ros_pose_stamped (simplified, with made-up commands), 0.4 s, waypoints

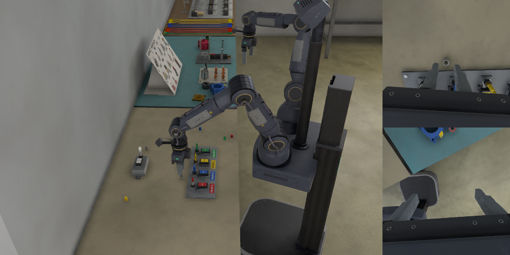R 377 -389 246, 0 0 -100, 0 -100 0, 110. L 399 428 56, 0 0 -100, 23 -97 0, 29. Base. Camera -231 1576 1177, 37 -74 -57, -90 -43 -3
right_pose: {position: {x: 0.3768, y: -0.3887, z: 0.2460}, orientation: {x: 1.000, y: -0.001, z: -0.001, w: 0.000}}
right_gripper: {position: 0.1100}
left_pose: {position: {x: 0.3991, y: 0.4278, z: 0.0560}, orientation: {x: 0.993, y: 0.118, z: -0.002, w: 0.000}}
left_gripper: {position: 0.0291}
base: {forward: 0.0000, left: 0.0000, turn_left: 0.000}

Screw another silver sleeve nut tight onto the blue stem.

right_pose: {position: {x: 0.3766, y: -0.3887, z: 0.2460}, orientation: {x: 1.000, y: -0.001, z: 0.000, w: 0.001}}
left_pose: {position: {x: 0.3988, y: 0.4279, z: 0.0309}, orientation: {x: 0.993, y: 0.117, z: -0.002, w: 0.000}}
